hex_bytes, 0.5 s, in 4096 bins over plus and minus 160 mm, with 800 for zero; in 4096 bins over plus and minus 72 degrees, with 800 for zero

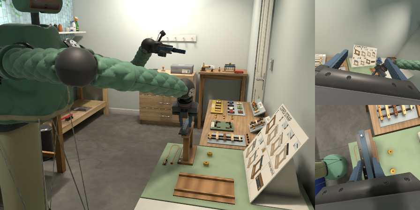R 135 434 1212, 10 90 42, 97 0 -23, 30. L 102 120 1476, 73 7 -68, -66 -16 -73, 110. Base. Camera 597, 0 27 96, 100 -1 0

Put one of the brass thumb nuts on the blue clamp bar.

8A28446F38067E37E3BAA7FF7FC7FE800800800000800800800
